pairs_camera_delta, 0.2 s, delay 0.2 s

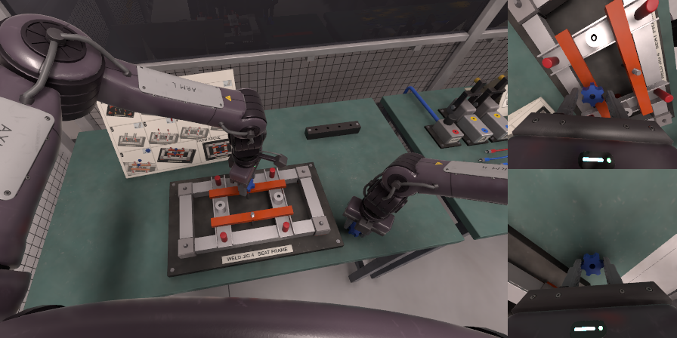R 301 177 728, 0 56 83, 84 45 -31, 40. L -19 42 713, 0 56 83, -37 77 -52, 53. Base. Head 3 56. Camera 707, 0 -56 -83

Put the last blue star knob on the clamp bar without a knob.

R: position x=-15 y=-25 z=-36 rotation rx=+0.1 ry=-4.5 rz=-6.4 grip=-10 | L: position x=-13 y=-18 z=-25 rotation rx=+0.1 ry=-0.1 rz=-0.2 | base forward=+0 left=+0 turn_left=+0.0
